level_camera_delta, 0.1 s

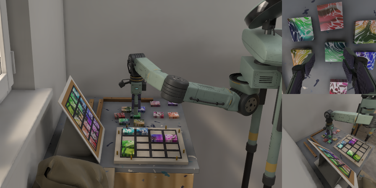R -1 796 1792, 1 100 -1, 1 1 100, 59. Base. Camera 847, 1 37 93, 100 -3 0

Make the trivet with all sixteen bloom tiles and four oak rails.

R497508514501500501498 B500500500
